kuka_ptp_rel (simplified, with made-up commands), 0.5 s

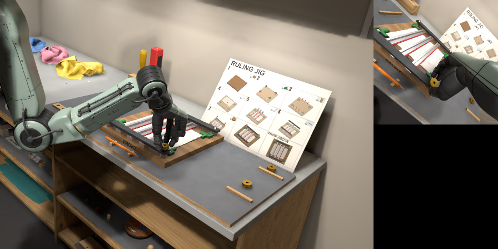R joints 47 6 120 29 -101 -43, 454 -247 843, -1 -1 -100, 99 14 -1, 30, tips 19 32 148, 31 81 150, 8 81 150, -13 49 78. Torso joints 591. Base. Camera -349 -937 1406, 72 55 -42, 64 -76 12

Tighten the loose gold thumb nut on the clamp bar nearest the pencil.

PTP_REL {A1 1.34, A2 4.47, A3 -6.46, A4 6.93, A5 -7.12, A6 -14.69}
GRIP(30.4)
